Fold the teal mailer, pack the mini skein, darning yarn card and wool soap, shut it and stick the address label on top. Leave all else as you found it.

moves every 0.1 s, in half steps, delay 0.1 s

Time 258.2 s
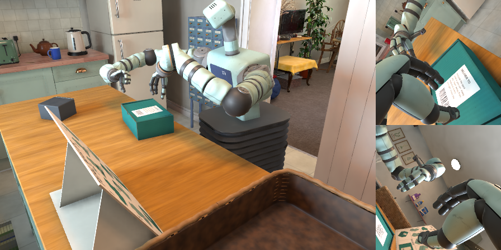C524 R430587551532552421547418466040t513513605i518566605m503565606e446574650 L469585520490599502559508419041t513488605i518435605m503434605e537573458

L516470468
L510482486
hold
hold
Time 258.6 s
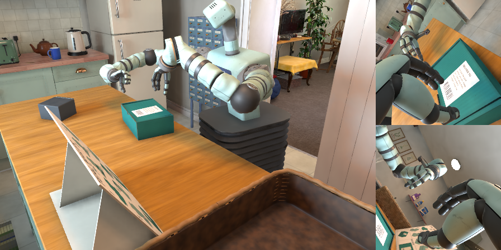C524 R430587551532552421547418466040t513513605i518566605m503565606e446574650 L472580514490599502559507419041t513488605i518435605m503434605e542569456

hold
hold
hold
hold
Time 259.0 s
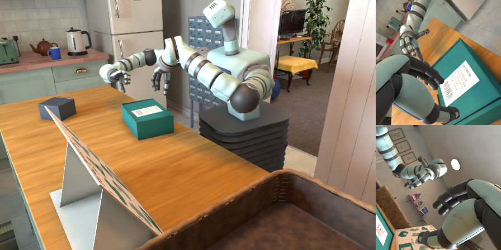C524 R430587551532552421547418466040t513513605i518566605m503565606e446574650 L472580514490599502559507419040t513488605i518435605m503434605e542569456

R502496502
hold
hold
hold
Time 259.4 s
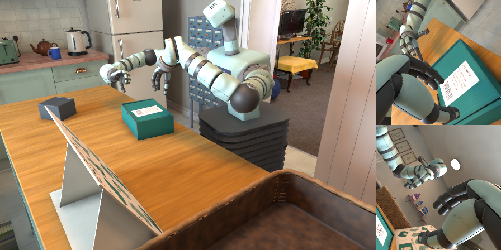C524 R430587551532552421547418466040t513513605i518566605m503565606e446574650 L472580514490600502559507419040t513488605i518435605m503434605e542569456

done
